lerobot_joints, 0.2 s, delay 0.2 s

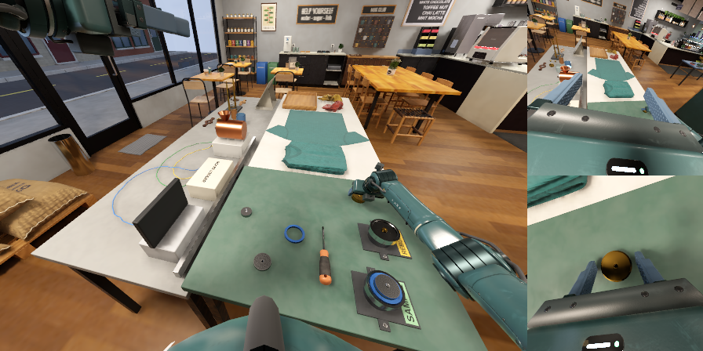R joints 49 29 -34 45 -146 53 19, 677 -411 22, 53 -13 -84, -26 -97 -1, 68. L joints 80 51 -30 121 -116 71 34, 490 176 575, 87 -47 -17, -47 -88 1, 110. Torso joints 470. Base. Camera 115 0 570, 79 0 -62, 0 -100 0
{"right_j1.pos": 49.2, "right_j2.pos": 29.1, "right_j3.pos": -34.0, "right_j4.pos": 45.0, "right_j5.pos": -146.1, "right_j6.pos": 53.3, "right_j7.pos": 18.6, "right_grip.pos": 62, "left_j1.pos": 79.8, "left_j2.pos": 51.4, "left_j3.pos": -30.2, "left_j4.pos": 121.3, "left_j5.pos": -115.7, "left_j6.pos": 71.5, "left_j7.pos": 34.0, "left_grip.pos": 100, "t1.pos": 469.7, "forward.pos": 0.0, "left.pos": 0.0, "turn_left.pos": 0.0}

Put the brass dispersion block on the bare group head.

{"right_j1.pos": 49.1, "right_j2.pos": 29.1, "right_j3.pos": -34.0, "right_j4.pos": 45.1, "right_j5.pos": -146.1, "right_j6.pos": 53.4, "right_j7.pos": 18.7, "right_grip.pos": 42, "left_j1.pos": 79.8, "left_j2.pos": 51.4, "left_j3.pos": -30.2, "left_j4.pos": 121.3, "left_j5.pos": -115.7, "left_j6.pos": 71.5, "left_j7.pos": 34.0, "left_grip.pos": 100, "t1.pos": 469.7, "forward.pos": -0.2, "left.pos": 0.2, "turn_left.pos": 0.0}
